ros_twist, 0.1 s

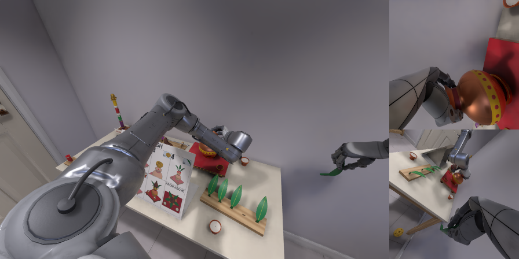R 820 -157 949, 25 3 -97, -9 100 1, 0, tips 17 43 134, 25 56 134, 6 59 134, -11 55 132. L 719 403 893, -19 84 -50, -97 -25 -5, 51, tips 14 -20 134, 25 -86 135, 8 -88 136, -11 -80 131. Base. Head 38 34. Camera 128 56 1410, 65 51 -56, 62 -79 0

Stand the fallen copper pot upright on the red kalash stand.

right_twist: {linear: {x: 0.000, y: 0.000, z: 0.000}, angular: {x: 0.00, y: 0.00, z: 0.00}}
right_gripper: {position: 0.000}
right_thumb: {thumb_x: 0.000, thumb_y: 0.000, thumb_z: 0.000}
right_index: {index_x: 0.000, index_y: 0.000, index_z: 0.000}
right_middle: {middle_x: 0.000, middle_y: 0.000, middle_z: 0.000}
right_ring: {ring_x: 0.000, ring_y: 0.000, ring_z: 0.000}
left_twist: {linear: {x: 0.000, y: 0.000, z: 0.000}, angular: {x: 0.00, y: 0.00, z: 0.00}}
left_gripper: {position: 0.038}
left_thumb: {thumb_x: 0.000, thumb_y: 0.220, thumb_z: 0.060}
left_index: {index_x: 0.000, index_y: -0.120, index_z: 0.020}
left_middle: {middle_x: 0.020, middle_y: -0.110, middle_z: 0.030}
left_ring: {ring_x: 0.000, ring_y: 0.028, ring_z: -0.006}
cmd_vel: {linear: {x: 0.000, y: 0.000}, angular: {z: 0.00}}
head: {pan: 0.00, tilt: 0.00}
